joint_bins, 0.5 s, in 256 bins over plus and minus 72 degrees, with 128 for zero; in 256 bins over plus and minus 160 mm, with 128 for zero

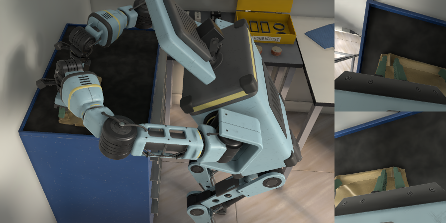R joints 136 16 -93 74 -91 86 -123, 640 -74 992, 29 0 -96, 0 -100 0, 20. L joints 138 19 -96 75 91 -85 57, 641 96 992, 29 1 -96, 1 -100 -1, 20. Torso joints 345. Base. Camera 221 958 1961, 3 -68 -73, -100 -7 3

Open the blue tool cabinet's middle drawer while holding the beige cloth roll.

135 128 129 133 123 129 146 139 137 137 128 143 125 129 135 116 128 128 128 128
